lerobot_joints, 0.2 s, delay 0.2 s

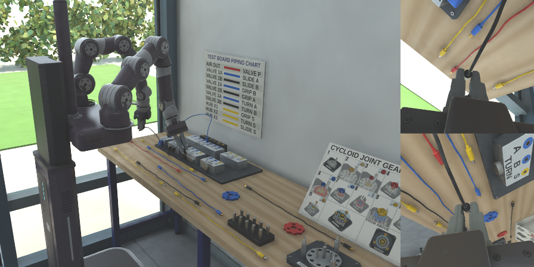R joints -23 52 -1 122 -71 28 18, 400 -153 872, 13 -43 -89, 95 -22 24, 12. L joints -1 15 60 87 -62 25 0, 399 265 871, 9 37 -93, -85 -46 -26, 11. Torso joints 741. Base. Camera -550 -1593 1517, 56 77 -31, 81 -59 1
{"right_j1.pos": -23.1, "right_j2.pos": 51.7, "right_j3.pos": -0.9, "right_j4.pos": 122.4, "right_j5.pos": -70.7, "right_j6.pos": 28.4, "right_j7.pos": 18.0, "right_grip.pos": 12, "left_j1.pos": -1.1, "left_j2.pos": 14.8, "left_j3.pos": 60.1, "left_j4.pos": 87.5, "left_j5.pos": -61.6, "left_j6.pos": 24.9, "left_j7.pos": 0.0, "left_grip.pos": 12, "t1.pos": 741.4, "forward.pos": 0.0, "left.pos": 0.0, "turn_left.pos": 0.0}

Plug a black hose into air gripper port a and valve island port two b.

{"right_j1.pos": -18.0, "right_j2.pos": 44.5, "right_j3.pos": -1.0, "right_j4.pos": 123.4, "right_j5.pos": -74.5, "right_j6.pos": 13.5, "right_j7.pos": 24.4, "right_grip.pos": 0, "left_j1.pos": 4.4, "left_j2.pos": 6.9, "left_j3.pos": 57.0, "left_j4.pos": 96.6, "left_j5.pos": -51.4, "left_j6.pos": 6.5, "left_j7.pos": 1.6, "left_grip.pos": 0, "t1.pos": 741.3, "forward.pos": 0.0, "left.pos": 0.0, "turn_left.pos": 0.0}
